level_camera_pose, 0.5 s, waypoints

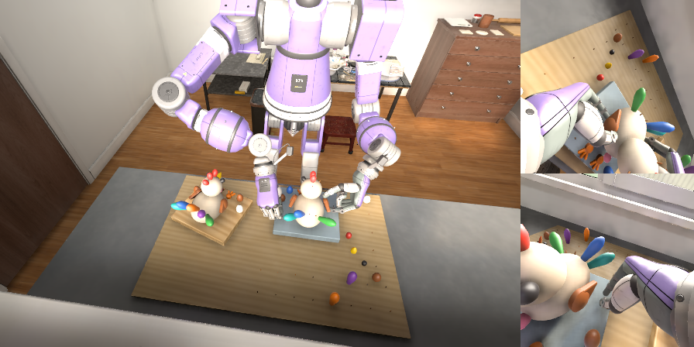R 63 680 487, 33 94 -5, -15 0 -99, 0, tips 15 37 124, 16 57 125, 7 44 75, -10 40 66. L 212 649 504, -95 28 -12, -30 -79 53, 16, tips 15 -23 124, 15 -65 125, 7 -43 67, -10 -41 60. Base. Camera 728, 0 72 70, 100 0 0
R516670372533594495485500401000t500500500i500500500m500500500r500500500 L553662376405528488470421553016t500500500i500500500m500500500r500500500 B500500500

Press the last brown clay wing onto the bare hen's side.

R516671372533594495485500401000 L553662376405528488470421553000t502480495i503520493m500498496r500498496
